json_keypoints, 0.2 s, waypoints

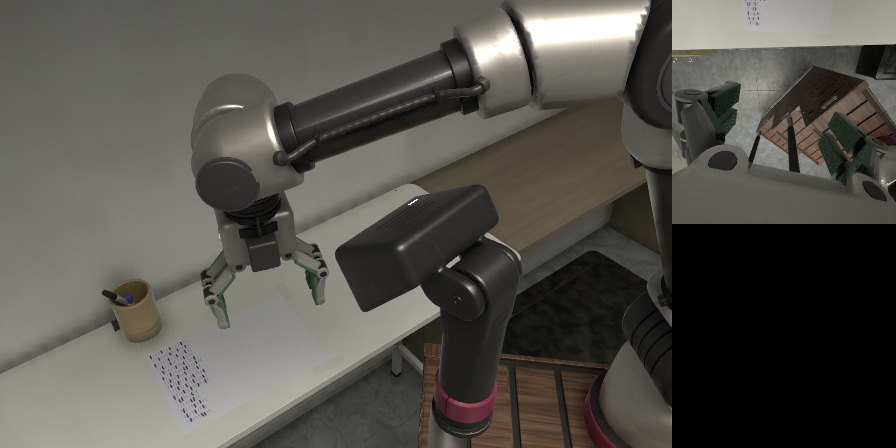R 200 445 373, -1 -1 -100, 45 -89 0, 106. Camera -269 251 887, 76 17 -62, 17 -98 -5
{"arm": {"points": [201.0, 445.9, 493.2, 171.2, 501.1, 373.2, 228.2, 389.0, 373.3]}}

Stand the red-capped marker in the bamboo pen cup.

{"arm": {"points": [254.9, 442.5, 475.8, 218.3, 488.2, 355.9, 291.0, 396.7, 355.8]}}
